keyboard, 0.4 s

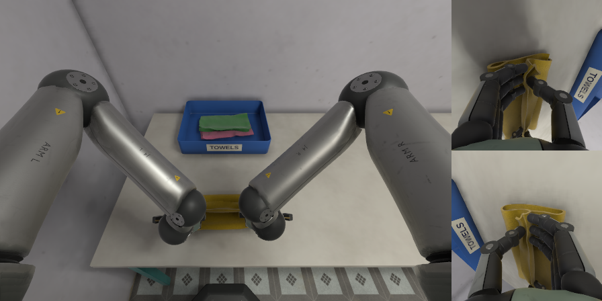R 97 623 278, 0 86 51, 0 51 -86, 5, tips 0 -11 144, 23 10 146, 0 12 147, -23 10 146. L -113 622 270, -1 86 52, 0 -52 86, 4, tips 0 8 142, 23 -7 144, 0 -13 147, -23 -8 145. Base. Head 0 48. Camera 667, 0 74 67, 100 0 0

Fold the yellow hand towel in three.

R> a1 s8 k5 z11 thumb 0 -3 0 index 0 2 0 middle 0 3 0 ring 0 3 0 L> d1 f1 s8 k5 z16 thumb 0 10 3 index 0 -7 1 middle 0 -8 1 ring 0 -7 0
